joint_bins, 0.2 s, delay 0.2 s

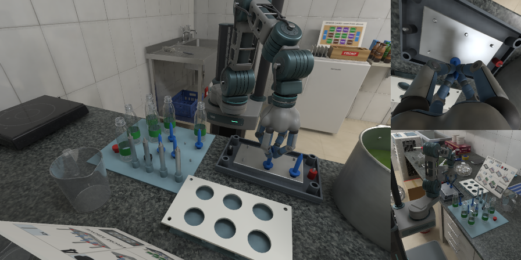R joints -31 -5 -1 123 -1 54 -28, 453 268 102, 4 4 -100, 43 90 6, 6, tips 0 -13 156, 12 0 156, 0 12 157, -12 0 157. Torso joints 541. Base. Camera 978 228 484, -77 -32 -55, -39 92 1

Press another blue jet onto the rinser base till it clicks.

128 128 128 128 128 128 128 23 128 125 128 131 128 128 128 131 128 125 128 128 128 128 128 128
